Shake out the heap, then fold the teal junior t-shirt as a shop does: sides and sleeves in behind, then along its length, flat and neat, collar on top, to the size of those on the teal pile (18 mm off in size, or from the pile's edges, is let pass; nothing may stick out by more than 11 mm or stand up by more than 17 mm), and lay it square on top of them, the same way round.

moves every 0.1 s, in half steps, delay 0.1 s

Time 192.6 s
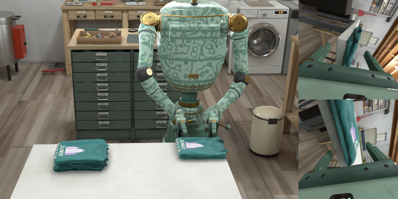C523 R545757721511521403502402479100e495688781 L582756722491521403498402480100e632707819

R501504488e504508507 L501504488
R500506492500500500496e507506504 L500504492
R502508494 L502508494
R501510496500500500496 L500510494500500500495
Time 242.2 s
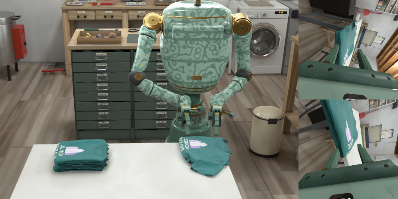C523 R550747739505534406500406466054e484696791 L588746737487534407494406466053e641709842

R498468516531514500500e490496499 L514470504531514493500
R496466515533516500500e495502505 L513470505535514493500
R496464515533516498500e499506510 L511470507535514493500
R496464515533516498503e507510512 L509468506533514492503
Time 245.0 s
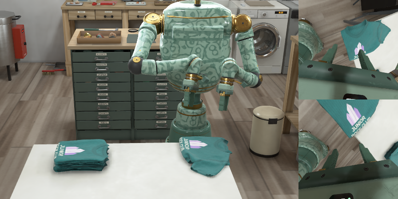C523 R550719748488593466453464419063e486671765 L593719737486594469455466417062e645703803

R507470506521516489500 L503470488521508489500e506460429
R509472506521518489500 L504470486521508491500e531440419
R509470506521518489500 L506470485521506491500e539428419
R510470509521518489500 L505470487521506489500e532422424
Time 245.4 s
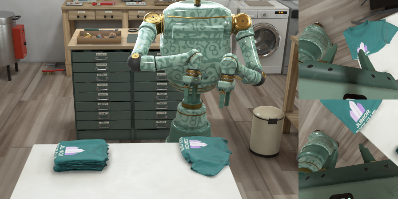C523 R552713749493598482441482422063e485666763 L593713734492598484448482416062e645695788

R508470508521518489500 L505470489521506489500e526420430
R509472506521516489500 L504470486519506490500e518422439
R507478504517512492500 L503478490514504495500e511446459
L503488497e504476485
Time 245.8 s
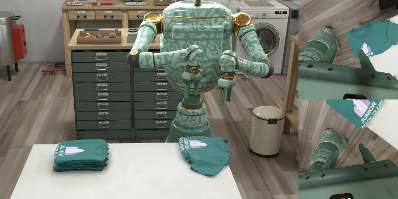C523 R554707751499600498431498428063e484662761 L594707731500600498444499417062e650678773

hold
hold
hold
hold
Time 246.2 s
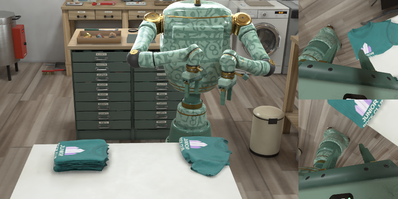C523 R554706751500600500430500429063e484661761 L594706731500600500444500417062e651675771

B500499501
B501496507
B503490517
L498500499 B506482528
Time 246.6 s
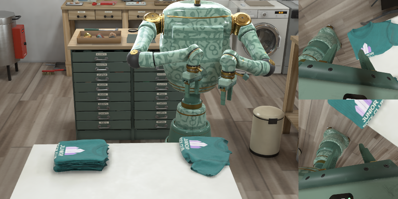C523 R555706751500600500431500428063e484661760 L595706732500600500445500417062e651675772

B508475539
B510470549
B512465557
B514460565
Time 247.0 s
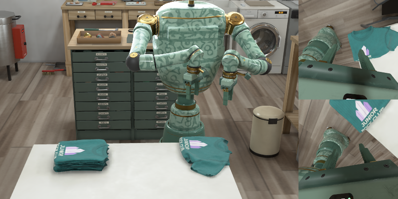C523 R555706746500600500440500420063e484661748 L597706732500600500455500411062e648675778

B516456571
B517453576
B518452579
B518451581
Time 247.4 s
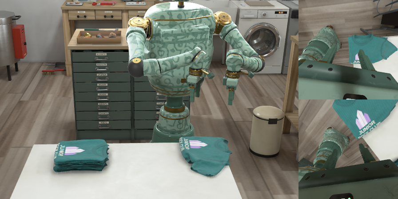C523 R558706737500600500461500408063e489661720 L602706733500600500478500402062e640675791

B518451581
B518451579
B517453576
B516455572
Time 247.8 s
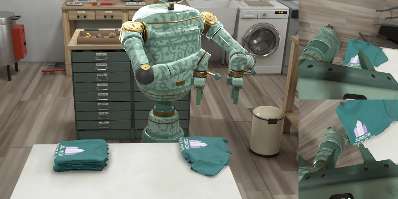C523 R563706729500600500484500401063e500661696 L607706736500600500502500400062e630675801

B514459567
B513463560
B511469551
B509474541
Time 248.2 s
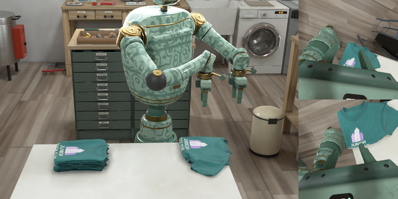C523 R568706724500600500502500400063e512661681 L610706738500600500520500402062e620675807

B506481531
B504487521
B502494510
hold
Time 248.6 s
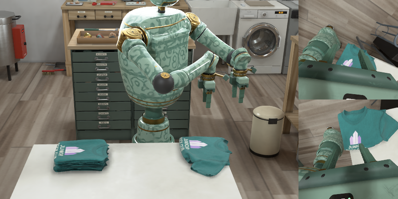C523 R570706722500600500509500400063e516661676 L611706740500600500526500403062e617675809

hold
hold
hold
R501504490500492500500
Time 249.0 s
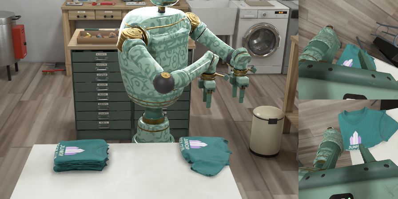C523 R570706722500600500509500400063e517661675 L611706740500600500526500403062e617675809

R504510478500484500500
R504514470500478500500
R503514466499476498497
R504516462499474498500
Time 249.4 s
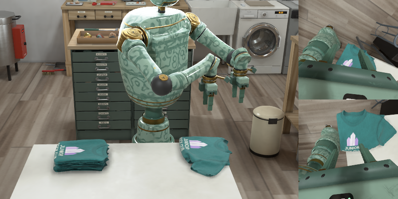C523 R571708717500600500521500402063e515663675 L611706740500600500526500403062e617675809

R505518458498470499500
R505520456500468500500
R508520454501468498500
R508522453499466498500e478528505
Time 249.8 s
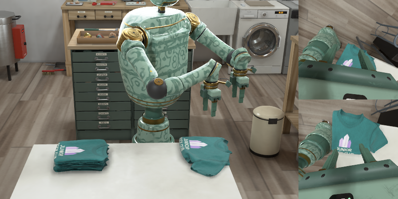C523 R572712708501600500542500409061e510667674 L611706740500600500526500403062e617675809

R507522450499464498497e480528507
R507524448499462498500
R508524446499462498500
R507524448499462498500
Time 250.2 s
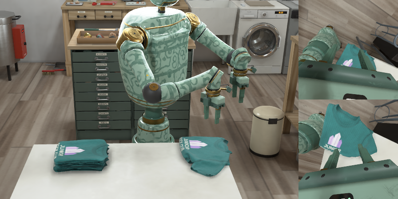C523 R573717697502600500564499423057e505672676 L611706740500600500526500403062e617675809

R507524448499462498500
R508524446499460498500
R508524446499460498496
R505522448497462497500
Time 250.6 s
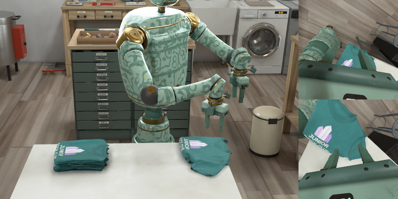C523 R575723685503600500583497445057e503675676 L611706740500600500526500403062e617675809

R507522450497464497500
R506522452499464498500
R506522454499466498500
R507520456499468498500
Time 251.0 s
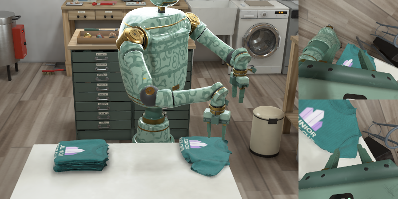C523 R576728673504600500596496472053e503677677 L611706740500600500526500403062e617675809

R507518458498470499497
R506516462498472499500
R505514464499474498496
R504512470499476498500
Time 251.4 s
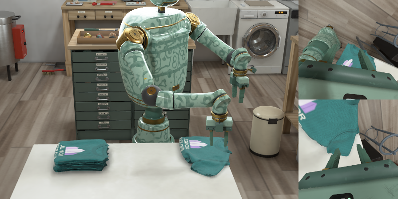C523 R578732666504600500599496490048e504677678 L611706740500600500526500403062e617675809

R503510474499480498500
R502506486
hold
R500498500
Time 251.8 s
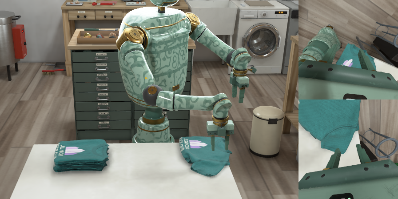C523 R578734661505600500600495501048e506676678 L611706740500600500526500403062e617675809

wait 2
L500500500
L500504500501496498500
L502510499499492496500
L505516495500490494500e496506501
L508520494498486491500e496506499
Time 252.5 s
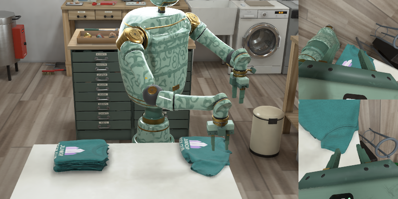C523 R578734661505600500600495501048e506676678 L611707739501600500529499404062e616676809

L510526492497482489500e494508500
L511532490495480488500e492512500
L513536489495478486500e490514499
L516538488494476482500e488516499
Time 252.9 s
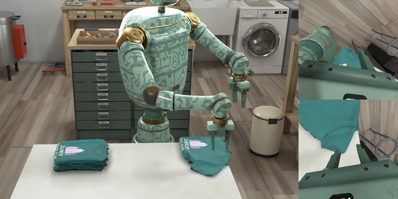C523 R578734661505600500600495501048e506676678 L613713737509600498540495408062e615678809

L519540484491476479500e485516500
L521542483488476476500e485518502
L523544481484478473500e483520502
L524542477481478470500
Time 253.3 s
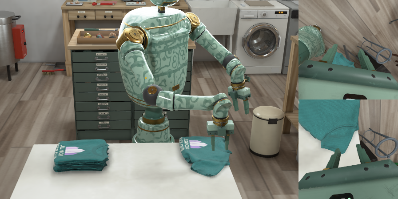C523 R578734661505600500600495501048e506676678 L617722734523597495554483418062e612681808

L523540475479482470500
L522534473476486467500
L520530470474490464500
L515524465470494463500e476526504
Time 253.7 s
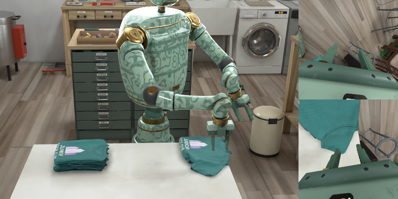C523 R578734661505600500600495501048e506676678 L622730729545588486559459430062e608685809

L508516461468502465500e471528507
L500508459466508464500e473526508
L489502456464514462500e475522508
L477498453464520464500e475524508
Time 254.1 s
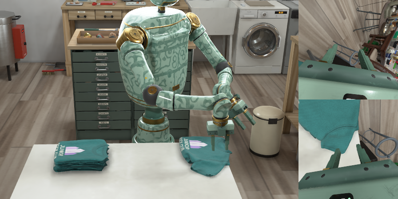C523 R578734661505600500600495501048e506676678 L625734721565569469545431443062e603690809

L463492451465528466500e475522508
L450490452467534467500e477520510
L452484461464534470500e486514513
L479474478459528475500
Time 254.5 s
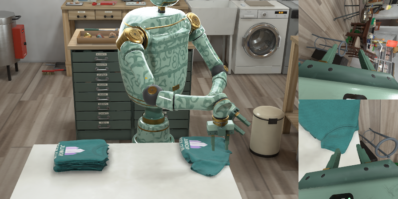C523 R578734661505600500600495501048e506676678 L617733709570536439512409460062e597696811

L509468498456524480500
L520468509456528487500
L513476514463532490500
L502488517472536495500
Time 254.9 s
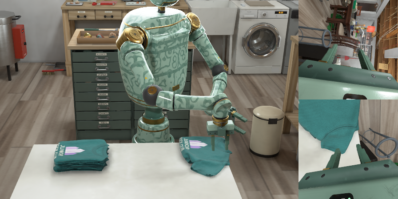C523 R578734661505600500600495501048e506676678 L617727708562509422496401486062e601694816

L493500521480538497500e526484534
L489510526487538501500e522484535
L487518528495538503500e521484532
L486526529501536504500e520484528
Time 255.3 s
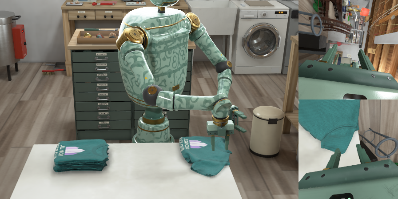C523 R578734661505600500600495501048e506676678 L616727713539494408493400503062e606691824

L485532533507532504500e518484525
L487534534509528504500e517484523
L491534535511522505500e513486520
L493534533513518505500e512488518
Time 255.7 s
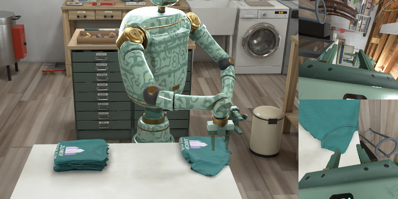C523 R578734661505600500600495501048e506676678 L614734719516499401497400501062e610688829

L494530530511516505500e511490515
L498526524510514503500e507492512
L499520520510510503500e506494510
L498512514508506502500
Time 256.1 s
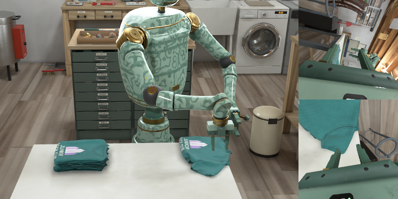C523 R578734661505600500600495501048e506676678 L613740725504507400500400493062e612686833

L498508508
L499502504
hold
L500498500
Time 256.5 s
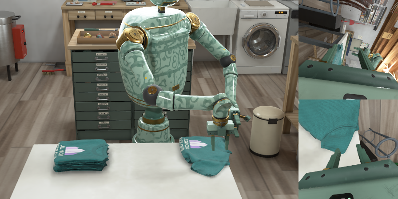C523 R578734661505600500600495501048e506676678 L613742728502511401500401489062e613685833

hold
L498502499
L494510498498500499500
L486522496498500499496
L483530494496500499500
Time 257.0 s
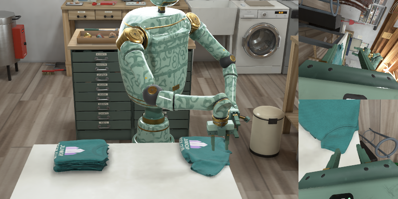C523 R578734661505600500600495501048e506676678 L612744727502510400500400490060e612686833

L481534493496500501500
L483532494
L486526496498500499500
L492514498
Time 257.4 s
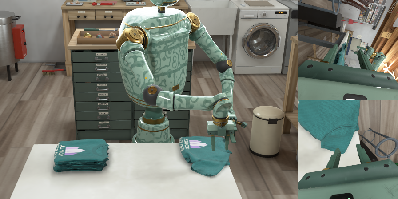C523 R578734661505600500600495501048e506676678 L608751726502507400500400493058e607690828

L496504499500500500497
hold
hold
hold
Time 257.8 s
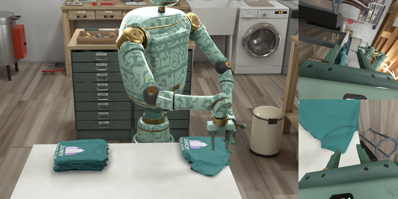C523 R578734661505600500600495501048e506676678 L608752725501507400500400493055e606692826

hold
L496502493496500501497
L492504483492500500492
L488504482492500500500
L487502486
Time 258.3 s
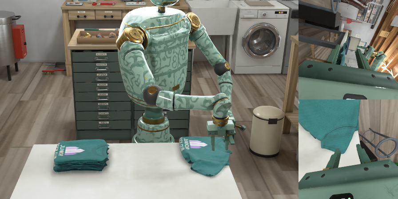C523 R578734661505600500600495501048e506676678 L607753723501503400500400497047e604693824

L486500490498498499500
L487500493
L487498495
L485498496
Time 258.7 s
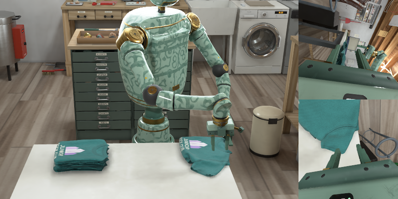C523 R578734661505600500600495501048e506676678 L604753721502502400500400498047e601695822

L484498498
L484496498
L490496499
hold
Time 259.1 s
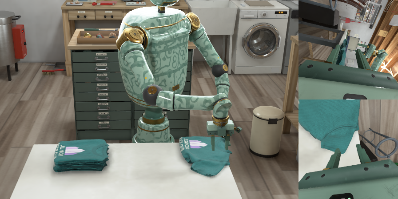C523 R578734661505600500600495501048e506676678 L601752720502502400500400498047e601695822

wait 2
L496498499
L494496498
L494494498
L496494501500500500496
